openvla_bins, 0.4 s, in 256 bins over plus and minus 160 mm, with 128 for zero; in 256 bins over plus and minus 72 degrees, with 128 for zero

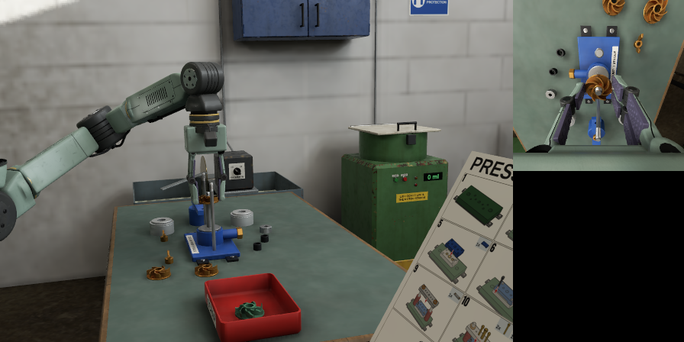R -105 48 1123, 3 98 18, -97 7 -23, 44. Base. Camera 370, -3 -98 -18

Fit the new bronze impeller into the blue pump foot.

129 159 134 128 128 128 74 128 128 128
